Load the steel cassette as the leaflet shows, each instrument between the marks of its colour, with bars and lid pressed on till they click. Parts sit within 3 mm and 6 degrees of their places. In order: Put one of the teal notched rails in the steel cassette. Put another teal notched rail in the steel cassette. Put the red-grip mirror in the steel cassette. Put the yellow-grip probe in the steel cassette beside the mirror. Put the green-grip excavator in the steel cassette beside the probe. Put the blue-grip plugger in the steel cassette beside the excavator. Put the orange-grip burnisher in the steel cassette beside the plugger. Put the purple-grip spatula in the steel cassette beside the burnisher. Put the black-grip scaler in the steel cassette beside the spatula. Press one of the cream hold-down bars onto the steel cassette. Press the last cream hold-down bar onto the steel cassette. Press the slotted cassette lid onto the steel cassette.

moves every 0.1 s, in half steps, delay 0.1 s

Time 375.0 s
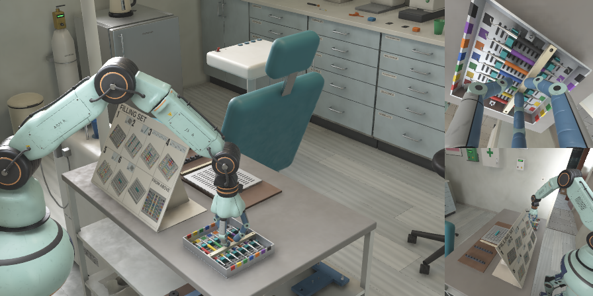C527 R496743598501600499562499422024t500480646i517510646m483510646e429626605

R500480500i499499500m500499500
R500488500i499499499m500499499
Ri499499499
R500498500
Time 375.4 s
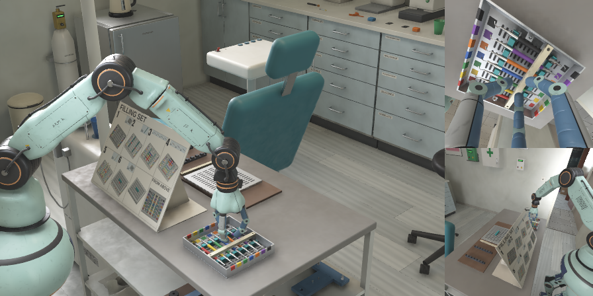C527 R496740598500600500562500422026t500480646i518511647m482510647e428624605

R500498500
hold
hold
hold
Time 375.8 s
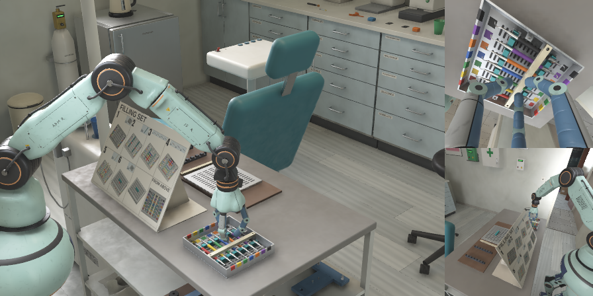C527 R496739598500600500562500422025t500480646i518510647m482510646e428624605

hold
R501486503t500498500i502501500m498501500
R502472512501500498500
R506470539503500493500t500498500
R511472569504500489500
